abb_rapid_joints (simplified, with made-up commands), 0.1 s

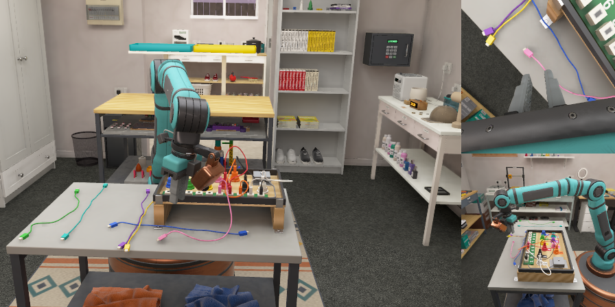R joints -38 22 75 -8 90 -47, 700 463 128, -1 -18 -98, -100 8 0, 21. Camera 1609 1023 568, -87 -40 -29, -42 91 2
MoveAbsJ [-38.1,21.7,75.4,-7.8,89.7,-46.9], v10, fine, tool0;
g_MoveTo 21.1;

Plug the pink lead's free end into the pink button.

MoveAbsJ [-40.1,21.7,77.3,-15.8,88.7,-63.0], v400, fine, tool0;
